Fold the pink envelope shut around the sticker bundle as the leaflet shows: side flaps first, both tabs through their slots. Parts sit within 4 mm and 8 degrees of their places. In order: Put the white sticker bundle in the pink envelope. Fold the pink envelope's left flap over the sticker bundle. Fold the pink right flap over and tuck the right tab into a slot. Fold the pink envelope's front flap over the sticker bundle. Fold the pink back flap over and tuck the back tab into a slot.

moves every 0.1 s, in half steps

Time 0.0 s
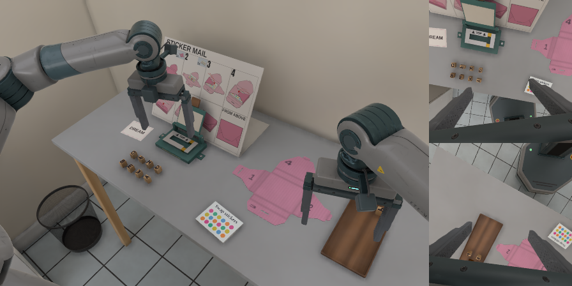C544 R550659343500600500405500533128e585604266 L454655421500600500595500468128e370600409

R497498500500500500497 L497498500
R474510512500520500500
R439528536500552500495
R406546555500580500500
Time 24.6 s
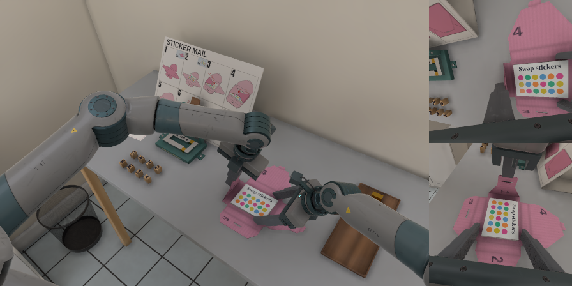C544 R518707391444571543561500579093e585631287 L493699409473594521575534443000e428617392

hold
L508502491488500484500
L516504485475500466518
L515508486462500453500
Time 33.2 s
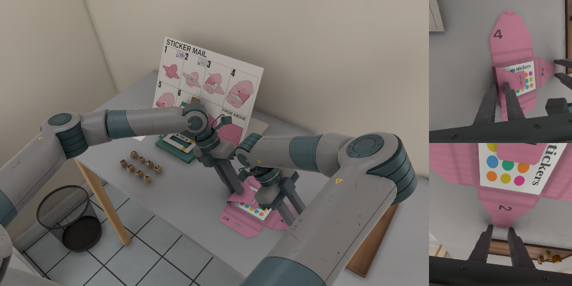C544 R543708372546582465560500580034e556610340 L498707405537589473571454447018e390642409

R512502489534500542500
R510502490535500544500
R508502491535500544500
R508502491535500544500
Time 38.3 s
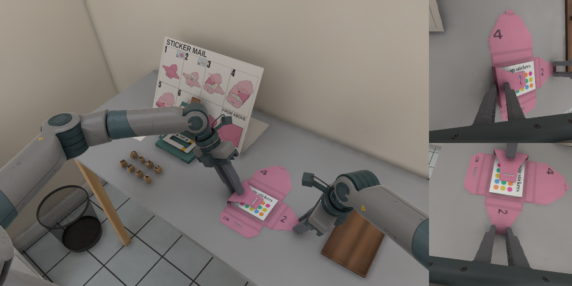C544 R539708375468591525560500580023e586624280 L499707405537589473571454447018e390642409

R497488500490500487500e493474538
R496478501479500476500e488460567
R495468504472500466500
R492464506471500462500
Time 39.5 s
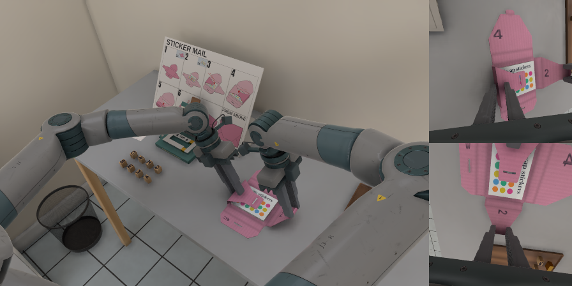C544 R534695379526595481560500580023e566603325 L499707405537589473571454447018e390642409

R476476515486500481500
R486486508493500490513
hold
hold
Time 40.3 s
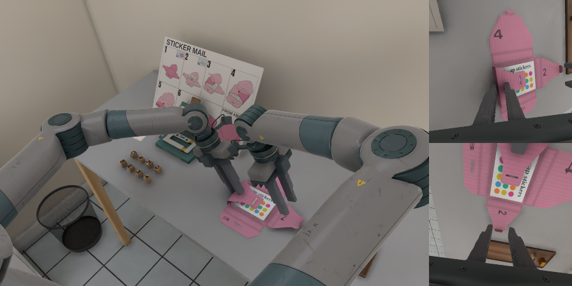C544 R532693380531593480551502586036e560600332 L498707405537589473571454447018e390642409

R530508480498394531500e566514411
R532508476498384534500e569520398
R529508476498382534500e565526396
R528506477500382533464e559532396
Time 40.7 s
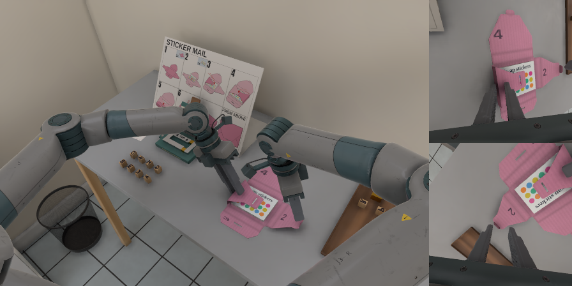C544 R538694377520598496487507599036e571603316 L499707405537589473571454447018e390642409

R525506476500384533500e553536398
R522506476500386533500e545538406
R520514477499400528500e532534429
R516524481500422523500
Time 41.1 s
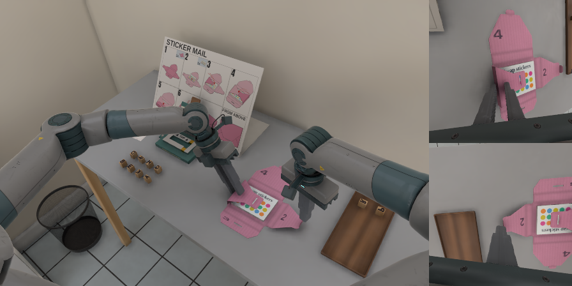C544 R542696373504600502436501577000e580609300 L499707405537589473571454447018e390642409

R510540487501448514500
R504552492
R499546496
R498528497
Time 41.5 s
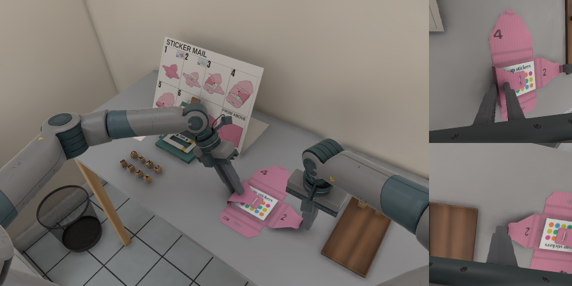C544 R543703372497600502420496560000e582614297 L499707405537589473571454447018e390642409

R497510500
hold
hold
R494514502511500514500
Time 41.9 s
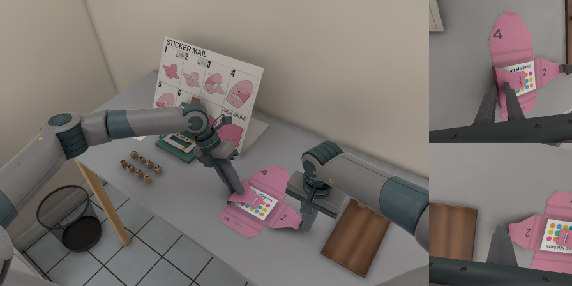C544 R543705372497600503420496560000e582615297 L499707405537589473571454447018e390642409

R491526504522502529500
R490524503520502527500
R491512504
R489496508506500505500
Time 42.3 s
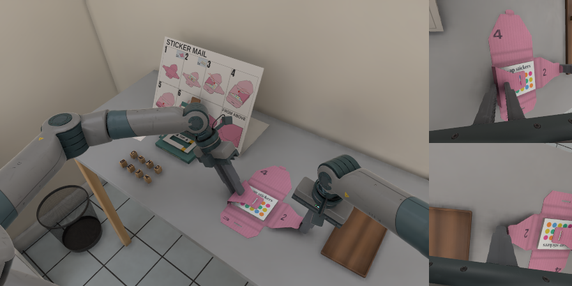C544 R542709373483598512422480560000e584620289 L499707405537589473571454447018e390642409

R488488507504500502500
R486474508
R483464510502500503500
R476458515
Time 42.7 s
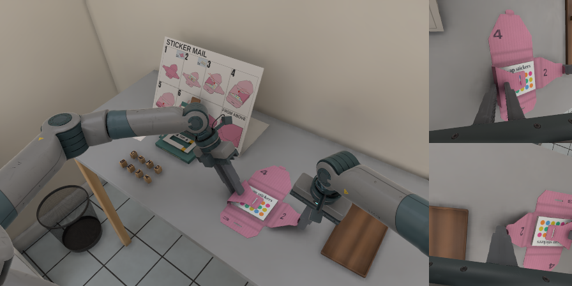C544 R540705374482598513423478559000e584619289 L499707405537589473571454447018e390642409

R470460520
R465472526e488482541
R460490530499500498500
R462502529493500490500
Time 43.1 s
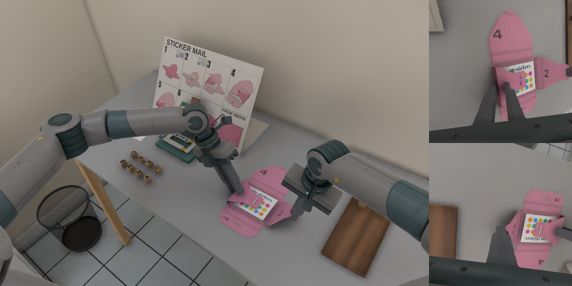C544 R535701378482598513422478559000e583616294 L499707405537589473571454447018e390642409

R466510525486500481500
R472510519477500470500
R479506516472500463500
R483504510469500458500
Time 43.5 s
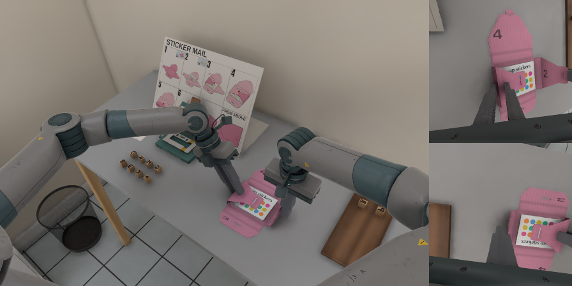C544 R530703381499600501421499561000e577612310 L499707405537589473571454447018e390642409

R486502508468500457500e423464630
R489502506466500455500
R491502504467500460500
R492500503477500470500
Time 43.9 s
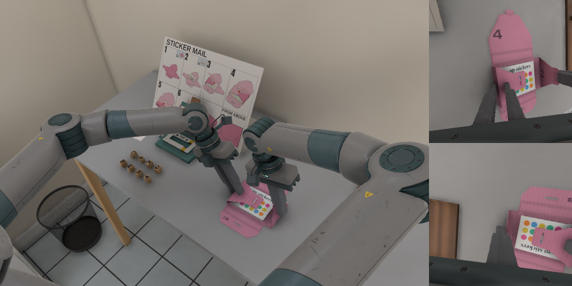C544 R529703383522596482424528558000e563607330 L499707405537589473571454447018e390642409

hold
hold
hold
hold
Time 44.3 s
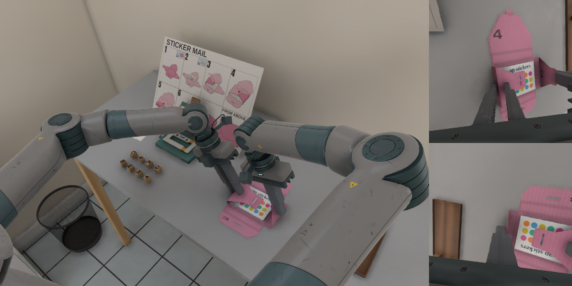C544 R528703383527594480425534557000e559606335 L498707405537589473571454447018e390642409

hold
R491498504513500518500
R484496509525500534520
R481496512536500548500
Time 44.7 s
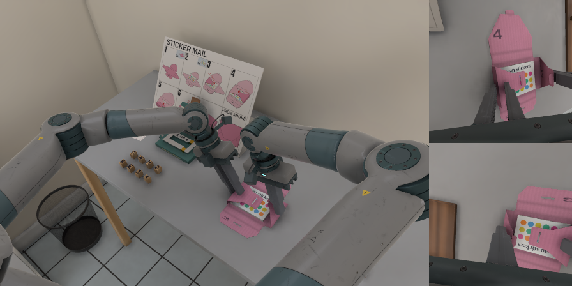C544 R527703384517598487422521559012e563607331 L498707405537589473571454447018e390642409

R482496513541500552540
R482496513542500553523e576544378
R484498512542500553500e566550381
R486506508541500552500
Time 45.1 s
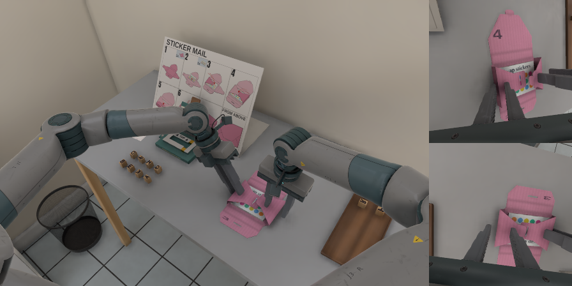C544 R524703386490599507421487560043e576614312 L499707405537589473571454447018e390642409

R491516504538500547500
R492514506527500532500
R489506508
R484498512506500508500
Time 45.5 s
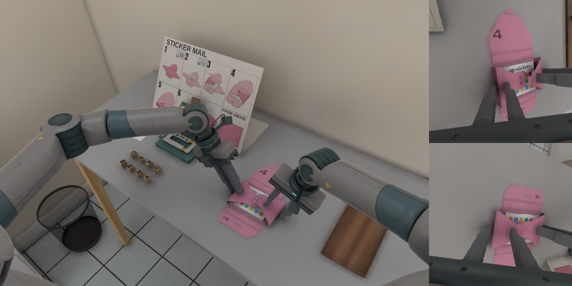C544 R523705387469592523427461556043e582622298 L499707405537589473571454447018e390642409

R481494512501500502500
R483494510496500495500
R486494508492500489500
R486496508489500486500
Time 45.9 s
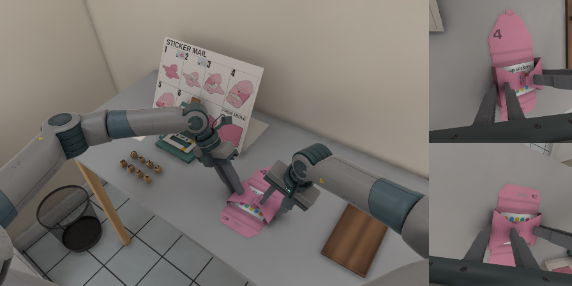C544 R521704389471593521426464556043e581621301 L499707405537589473571454447018e390642409

R487496510488500484500
hold
hold
hold
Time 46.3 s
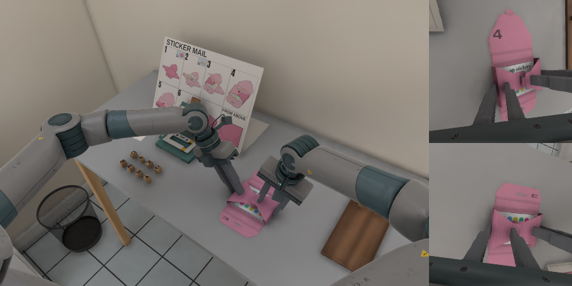C544 R519704390477596517424471558043e578619308 L499707405537589473571454447018e390642409

hold
R497500500496500495500 L494504499501500502503
R497500500493500490500 L493504500
R496502501489500486500
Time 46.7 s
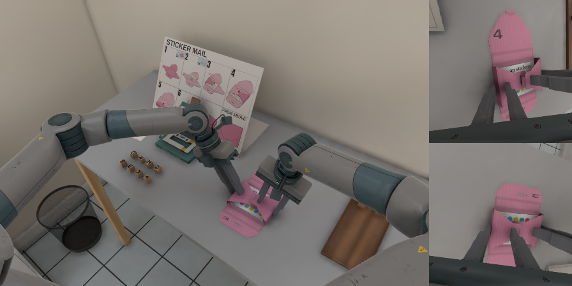C544 R520704390480597515423475559043e577618310 L498707405537589473571454447022e390642409

R497502500489500486500
hold
R497498500
hold
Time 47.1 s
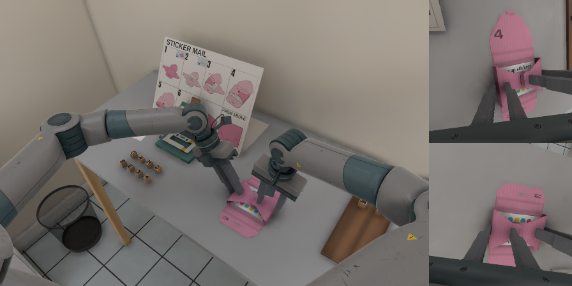C544 R519705390485598511422481559043e575616314 L498707405537589473571454447022e389642409

hold
L496500498500500500500
L496498498
L496496498
L495494496
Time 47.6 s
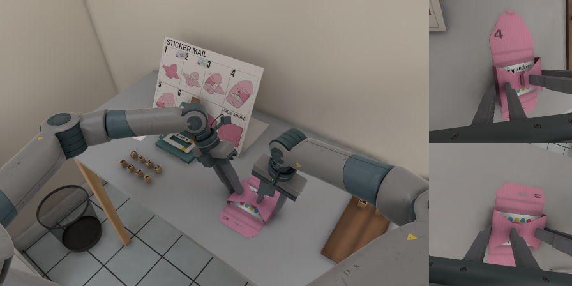C544 R519705390485598511422481559043e575616314 L498707405537589473571454447022e389642409

L496492498
hold
L499494498
hold
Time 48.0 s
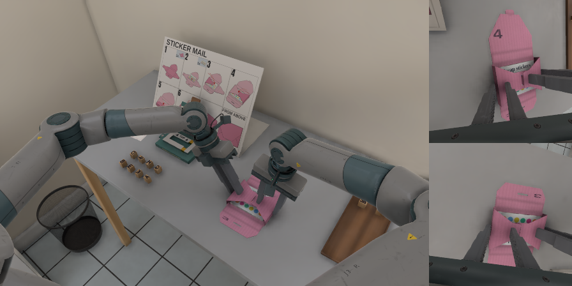C544 R519705390485598511422481559043e575616314 L498706405537589473571454447021e389641409

hold
hold
R497500500495500494500
R497500500493500490500e483486530
R496502501489500486500
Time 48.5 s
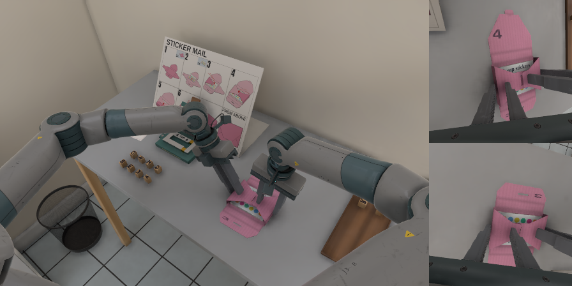C544 R519705390487599509421484560043e574615316 L498706405537589473571455447021e389641409

R494502499490500487500
R496502498493500490500
hold
hold
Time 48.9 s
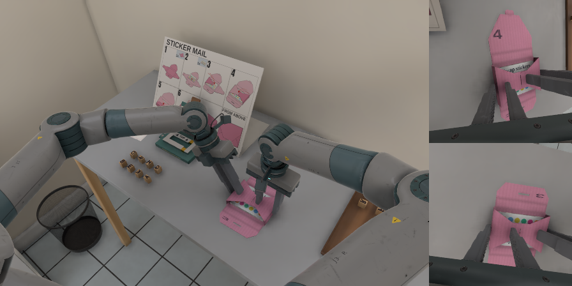C544 R519705390493600505421491560043e571613321 L498706405537589473571454447021e389641409

hold
R506482495 L492478499
R511468492498504501500 L488460494501500502500
R511464494497524512500 L490456467514500515500e527442500
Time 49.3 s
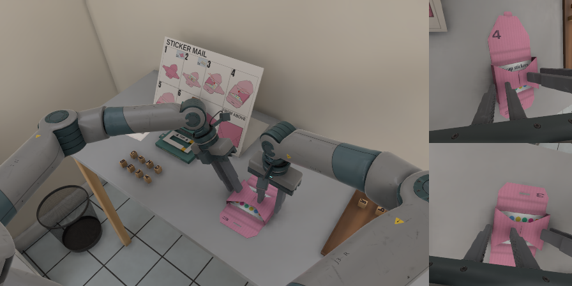C544 R520703390493600505421491561043e572612319 L497703405536589473571455447021e388640409

R505474496493548528495 L495468434526500531540e566420488
R504484502492570539500e513512478 L504482405535500544540e607406472
R504492505490580547495e527534452 L505494396536500548540e628414457
R503494508490584547500 L505506406534498545540
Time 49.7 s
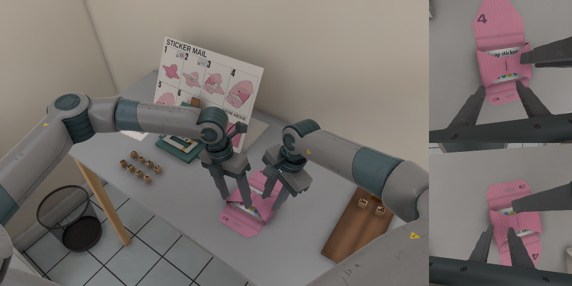C544 R521700390473596506454482587033e575614313 L498700390514599490579483441084e402626406

R503494510490584550495 L501516424529500536540
R504492512489584548500 L498530451518500521529
R505494514489586548495 L497540472508500511500
R506494515490586547500 L497534490
